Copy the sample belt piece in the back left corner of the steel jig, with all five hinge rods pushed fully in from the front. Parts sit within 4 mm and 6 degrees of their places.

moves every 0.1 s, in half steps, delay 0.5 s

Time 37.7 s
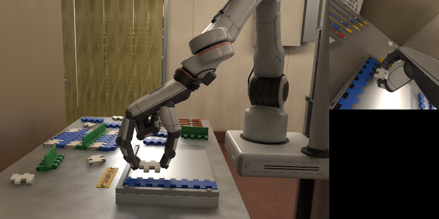C511 R488562423500600500400500504045t522534676i533600678m509600677r486560580l469559572e573447500

R499522502
R501516503
R501510503
R501502503500500500500
hold
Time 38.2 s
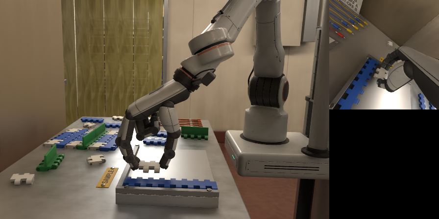C511 R488563423500600500400500505045t522534676i533600678m509600677r486560580l469559572e573447500

hold
Rt500507499i500496499m499497499
Rt500501500i499500500m500499500
Rt500499500i500501500m500501500
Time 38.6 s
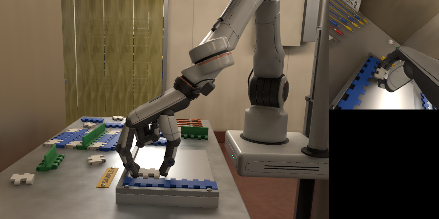C511 R488567423500600500400500506045t522534676i533599678m509600677r486560580l469559572e572447498

Rt500498500i500502500m500502500
Rt500498500i500502500m500503500
Rt500498500i500503500m500503500
Rm500503500
Ri500502500m501504500
R502496501501500509500i500502500
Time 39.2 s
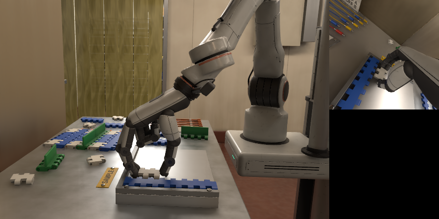C511 R488566423500600500400500506047t521532676i533600678m509600677r486560580l469559572e572447498

R506490502502500524500t500499500
R508486501503500533500i501500500m500501501
R508488496501496532500i500499500m499499501r500499501l500499501
R496492494500496523500r500500505l501498505
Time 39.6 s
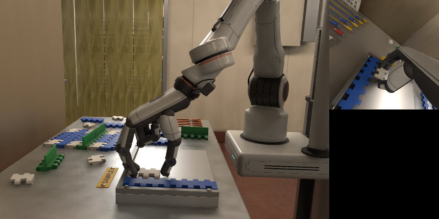C511 R488567423500600500400500506051t521530676i533603678m509602677r486560580l469559572e572447498

R475496499500498511500
R467500503i500501500r500500504l501499504
R475498504r500499502
R489496502
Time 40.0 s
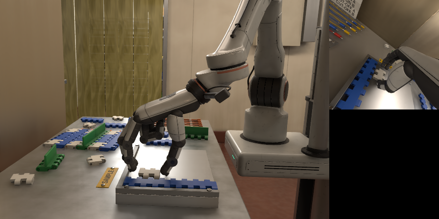C511 R488564423482598501402482506054t521529676i534604678m510605677r486560580l469559572e574447498

Rr500499501
R509498505
R524498515
R540498538500500494500r500499502l500499502
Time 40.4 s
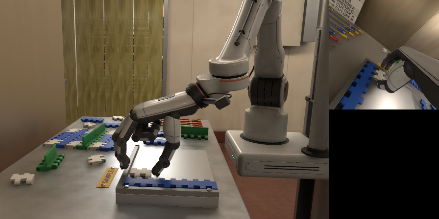C511 R483564423475597501403475504053t521529676i533604678m509604678r486559585l469557577e573448496

R548500568499500480500r499500503
R539504567499500468500i500499500r500498504l500500502
R526510535499502461500r500500503l501500502
R509510499499500468500r500500503l501500502
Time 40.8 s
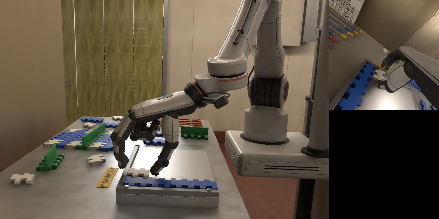C511 R483564423475597501403475504054t521529676i534605678m509604678r486558586l469557578e573448497

R499504480500500481500r500500503l500500502
R494498476499500491500l500500503
R494496476499500496500r500500502
R493498483
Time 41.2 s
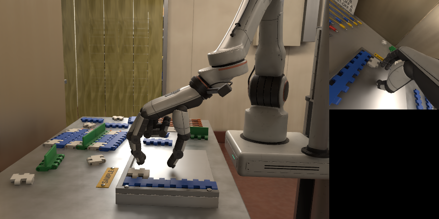C511 R493565435491600500401491505054t521529676i533604678m509604678r486557590l469556580e579444507

R496498488499500497500l501499501
R498498495
Ri501501500
Ri501502500
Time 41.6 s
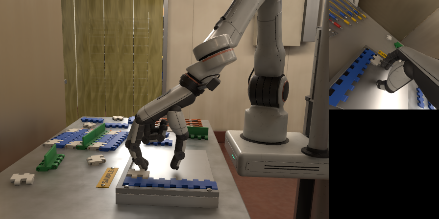C511 R493566431504600500400504505053t521529676i533604678m509604678r486557593l469556583e576445505

Ri502503500
hold
R501498503t500494500i502509501m500506500
R501498509t500488500i502517500m500512500
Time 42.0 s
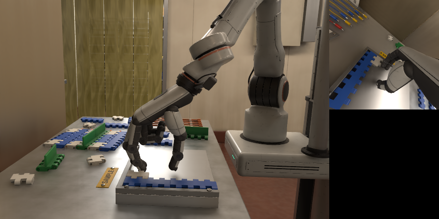C511 R492566429505600500400505505053t521529676i533602678m509604678r486557594l470555584e574446503

R499488521500500500500t500484500i502525500m500516500
R496470535500506500500t500483500i501527498m500517500
R492458559499514502500t500482500i499516500m500517500
R485458588499522502500t500486500i499509500m500514500
R482466615500530500500i499500501m500508500
R479472622502534501500
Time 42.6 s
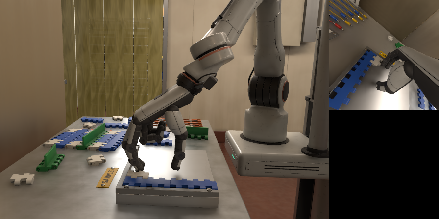C511 R492566430505600500400505505071t521521676i534615678m509612678r486557594l470555584e575446503

R479480622504534501500t500499500
R480486625504534501500
R480488627504534501500
R480490627504534501500
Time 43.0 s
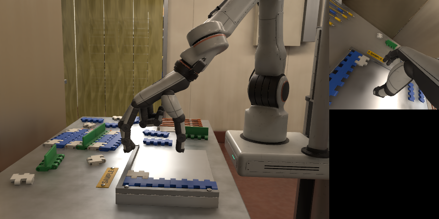C511 R490557445504600498402504518112t521501677i534636678m509633678r486557594l470555584e580443512

R480494627504534501500
R478496626504534501500
R478498626506534502500
R479498624506534502500
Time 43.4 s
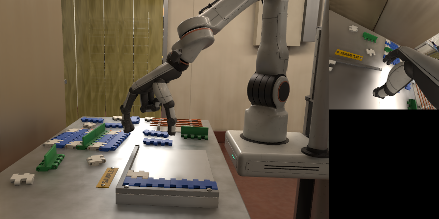C511 R485554472504600497410504542114t521499676i534634678m509634678r486557594l470555584e587443521

R480500627506534502500
R480502625506534502500
R480504625506534502500
R478506626506534502500
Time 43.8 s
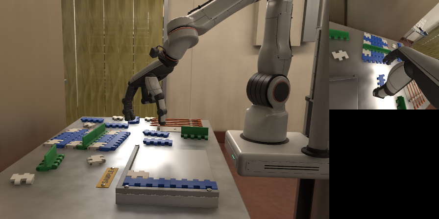C511 R480552499503600496423505564114t521499676i534634678m509634678r486557594l470555584e592443524

R478508626506534502500
R479512624506534502500
R479514622506534500500
R479516622506534500500
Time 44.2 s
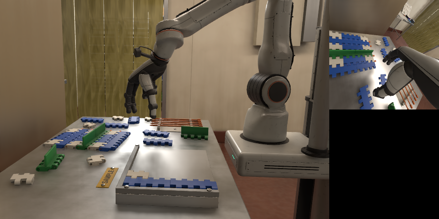C511 R475553527501600497442504581114t521499676i534634678m509634678r486557594l470555584e590443522

R480522620506534502500
R479530616506532502500
R484534592506524502500
R491536561506516500500
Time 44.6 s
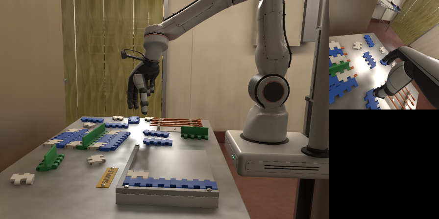C511 R471555554501600497464503593114t521499676i534634678m509634678r486557594l470555584e581443522

R495528530
R498512512504504501500
hold
hold
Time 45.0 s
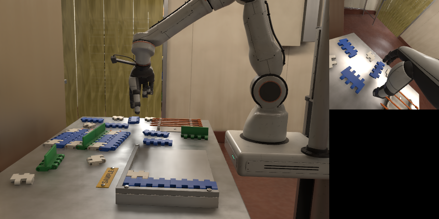C511 R466560580500600498488502599114t521499676i534634678m509634678r486557594l470555584e565446527

hold
hold
hold
R503500499
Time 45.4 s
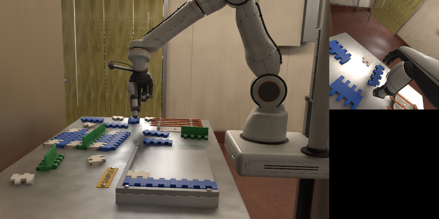C511 R465565586500600500494500600114t521499676i534634678m509634678r486557594l470555584e558448530

hold
R501498498
hold
hold
R502516505500498500500
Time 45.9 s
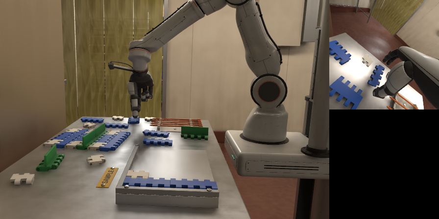C511 R465565586500600500494500600114t521499676i534634678m509634678r486557594l470555584e558448530

R502534507
R502538505
R501528503
R502514501
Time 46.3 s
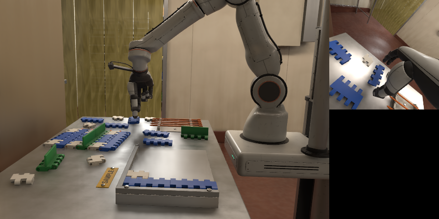C511 R465565586500600500494500600114t521499676i534634678m509634678r486557594l470555584e558448530

hold
hold
Rt500506500i500494500m500494500
Rt500512500i500489500m500489500
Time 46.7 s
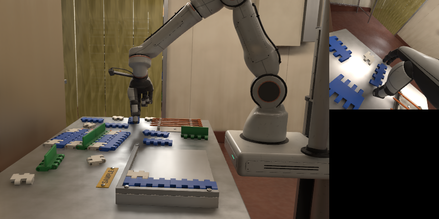C511 R465572587500600500493500600114t521499676i534634678m509634678r486557594l470555584e555450531

Rt500512500i500488500m500488500
Rt500502500i500499500m500499500
Rt500507500i500498500m500499500r500500498l500500498
Rt501513501i499495501m500496500r500500496l501500496
